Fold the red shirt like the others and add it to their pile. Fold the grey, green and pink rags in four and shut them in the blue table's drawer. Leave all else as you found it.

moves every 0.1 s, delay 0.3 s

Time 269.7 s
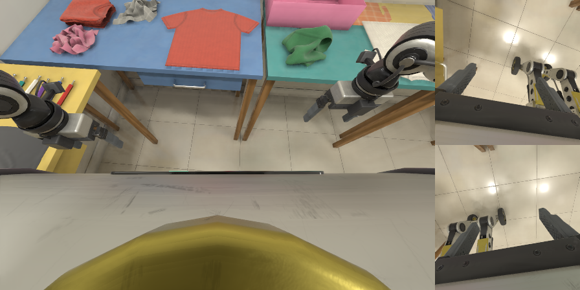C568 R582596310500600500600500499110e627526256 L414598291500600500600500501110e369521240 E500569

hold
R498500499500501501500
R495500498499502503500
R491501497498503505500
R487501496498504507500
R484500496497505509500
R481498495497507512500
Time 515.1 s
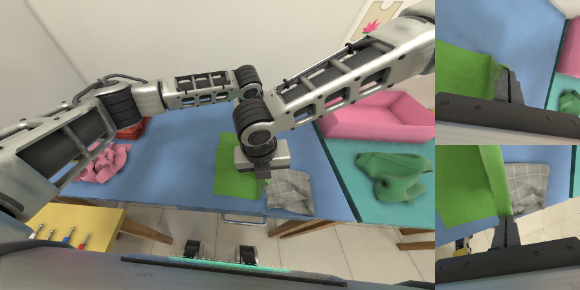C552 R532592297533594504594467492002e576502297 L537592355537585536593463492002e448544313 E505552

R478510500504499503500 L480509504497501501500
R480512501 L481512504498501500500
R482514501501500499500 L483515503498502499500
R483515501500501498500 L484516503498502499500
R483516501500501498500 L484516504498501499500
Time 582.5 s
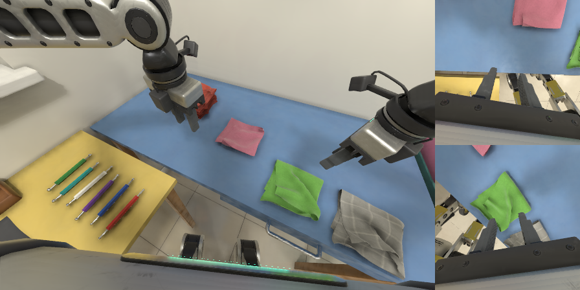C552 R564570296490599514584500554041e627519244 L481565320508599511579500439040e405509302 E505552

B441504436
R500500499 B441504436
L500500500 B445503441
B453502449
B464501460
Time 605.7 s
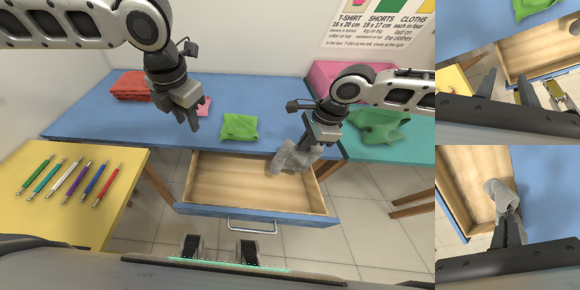C552 R566592321498600501510499599004e617523270 L481565320508599511579500439040e405509302 E505552

hold
hold
hold
hold
hold
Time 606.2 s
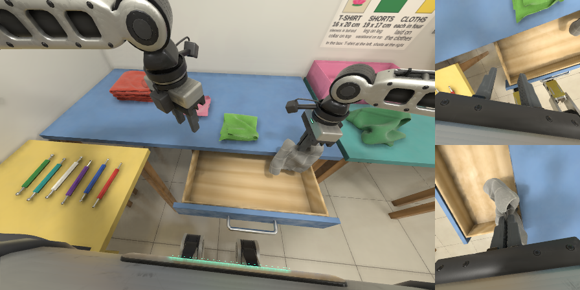C552 R566592321498600501510499599004e617523270 L481565320508599511579500439040e405509302 E505552

hold
R487504501e493498510
R475510500e487499518
R481520490499499500500
R494530477498500500500
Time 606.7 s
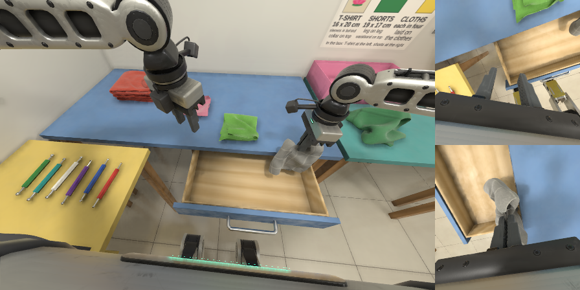C552 R566592321498600501510499599004e617523270 L481565320508599511579501439040e405509302 E505552

R502535468497500501500
R504538464496500501500
R505539463494500501500
R506538463493500501500
R506537466493500500500e503514494
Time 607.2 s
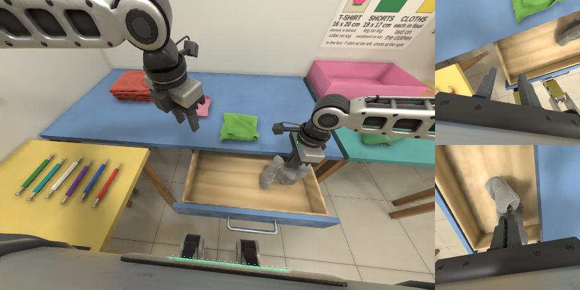C552 R560606311498600498510503599004e616526273 L481565320508599511579501439040e405509302 E505552

R505534470494500500500e501511497
R504530475495500501500
R503525481497500501500
R502514489
R501504496
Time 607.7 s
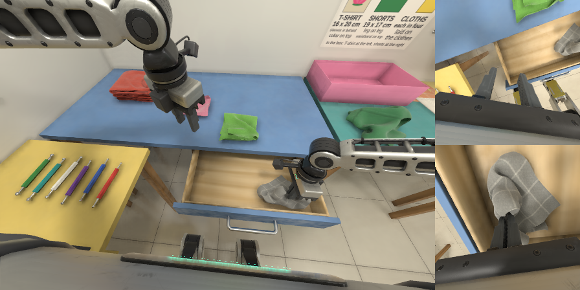C552 R562626292497599486510514598004e618535269 L481565320508599511579500439040e406509302 E505552

hold
hold
hold
R495487506502496499500
R491475511505493499500
R489470513507492500500
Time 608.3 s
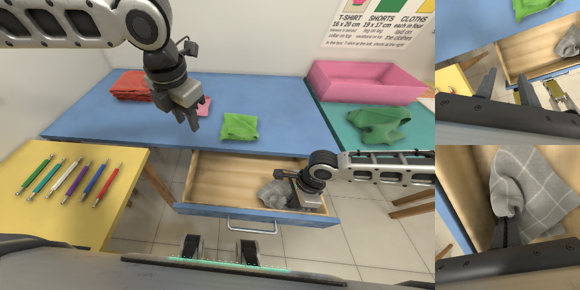C552 R563632288496599484510516598004e618538268 L481565320508599511579500439040e405509302 E505552

R489470512507492500500
R488473511506491500500
R487477511505489500500
R486480511504488501500
R485480511504488501500e495488510
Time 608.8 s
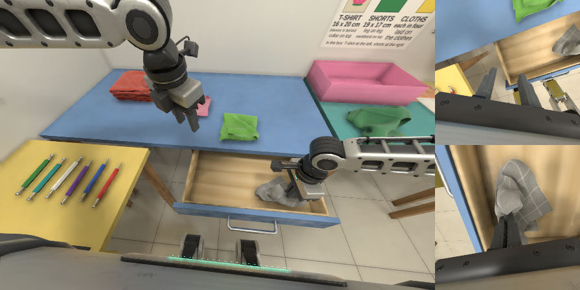C552 R559620293498600493499507600004e618533269 L481565320508599511579501439040e405509302 E505552

R486479511504489501500
R485479510504489501500
R481482509505487501500
R476485509504485502500
R474486509504485502500
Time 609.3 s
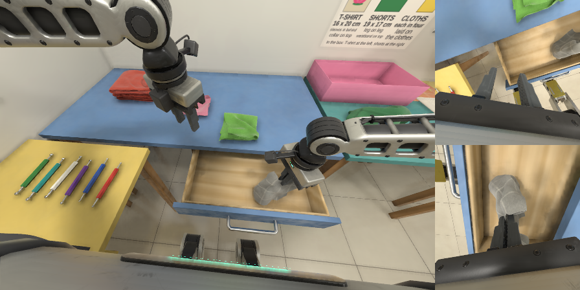C552 R551606300498600502476497597004e616527273 L481564320508599511579501439040e406509302 E505552

R474486509504485502500
R474485509504485502500
R473486509504485502500
R471492507504485503500e481495516
R468498505504486504500e481498516
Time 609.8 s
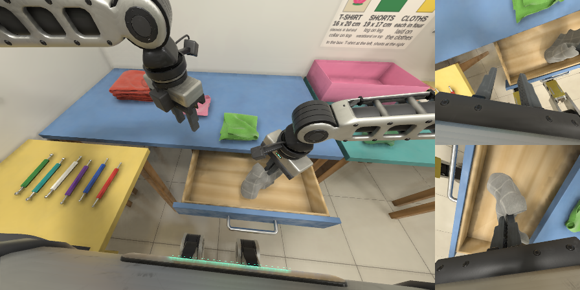C552 R539599304494599508452490587004e609524281 L481564320508599511579501439040e406509302 E505552

R467500504504486504500
R466500504503486503500
R466500504503487503500
R468500503503488503500
R481500502502492502500
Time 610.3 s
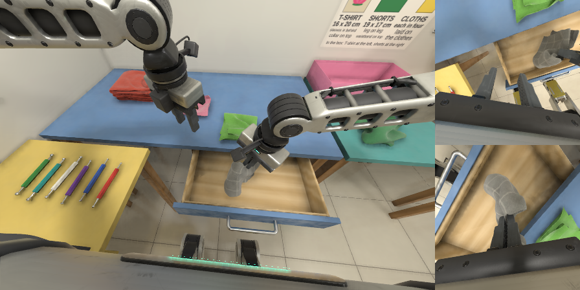C552 R521595308485598513429480568004e599523290 L481565320508599511579501439040e406509302 E505552

R493499501
hold
R500500500
hold
hold
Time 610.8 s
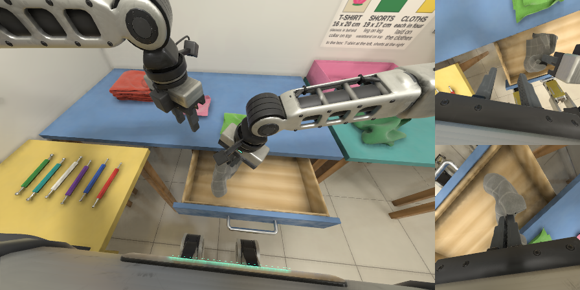C552 R510595309480597513421476556004e591524295 L481565320508599511579501439040e405509302 E505552

hold
hold
hold
hold
R519513500503497505500
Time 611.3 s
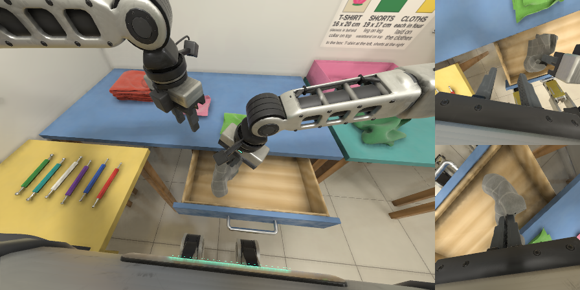C552 R510595309480597514421476556004e591524295 L481565320508599511579500439040e406509302 E505552

R538525499506494510500
R546527497506493510500e552513458
R546523497504493506500e543506458
R547519497502494503500
R550518496501495501500
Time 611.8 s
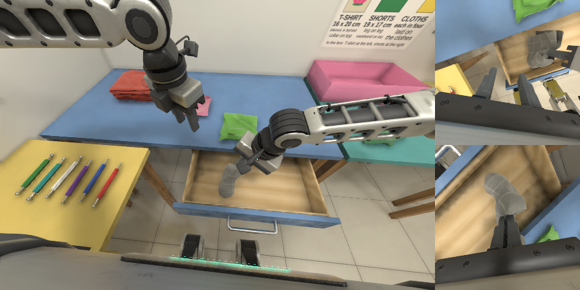C552 R520602309470594517421465550004e601528288 L481565320508599511579500439040e405509302 E505552

R550519495499495497500
R546518496497496495500
R528511498498498496500
R510504499
hold
